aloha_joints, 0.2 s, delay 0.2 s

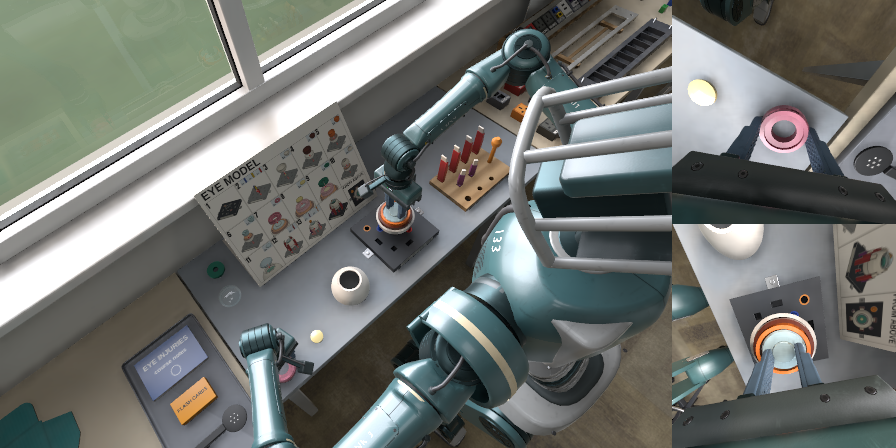R joints 108 12 -112 101 -75 69 -7, 396 6 118, 0 1 -100, 100 1 0, 30. L joints 101 96 -123 116 -102 70 -141, 304 452 15, 0 1 -100, -28 96 1, 59. Torso joints 346. Base. Camera 15 417 970, 45 -27 -85, -63 -77 -9
[1.755, 1.678, -2.147, 2.027, -1.778, 1.230, -2.464, 0.54, 1.878, 0.204, -1.955, 1.766, -1.315, 1.206, -0.128, 0.27, 0.346, 0.000, 0.000, 0.000]

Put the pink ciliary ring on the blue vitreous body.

[1.755, 1.678, -2.147, 2.027, -1.777, 1.231, -2.464, 0.48, 1.877, 0.203, -1.956, 1.766, -1.316, 1.205, -0.128, 0.37, 0.346, 0.000, 0.000, 0.000]
